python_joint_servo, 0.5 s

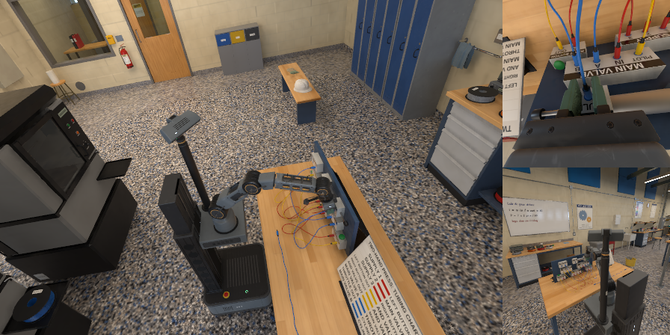R joints 17 41 56 4 71 -18, 647 -167 254, 22 1 -98, 0 100 1, 20. Torso joints 470. Base. Camera 323 -980 1327, -3 76 -65, 98 -9 -15
arm.servo_j([0.299, 0.721, 0.981, 0.075, 1.235, -0.319])
arm.gripper.move(0.020)
torso.move(0.470)
base.move(0.000, 0.000, 0.000)

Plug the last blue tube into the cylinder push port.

arm.servo_j([0.320, 0.555, 1.205, 0.108, 1.187, -0.487])
